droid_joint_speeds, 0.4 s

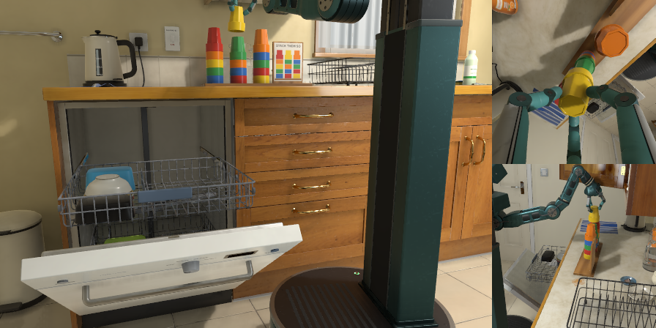R joints 71 96 60 7 -108 -166, 307 -529 1203, 25 -6 -97, -25 96 -12, 44, tips 0 -30 152, 27 16 152, -25 15 152. Torso joints 485. Base. Camera 440 983 890, -10 -98 -19, -99 11 -1

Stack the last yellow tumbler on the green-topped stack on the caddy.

[-0.01, -0.02, 0.02, -0.04, 0.00, -0.02, 0.80, 0.000, 0.000, 0.000, 0.000, 0.000, 0.002, 0.000, 0.000, 0.002, 0.000, 0.000, 0.000, 0.000]
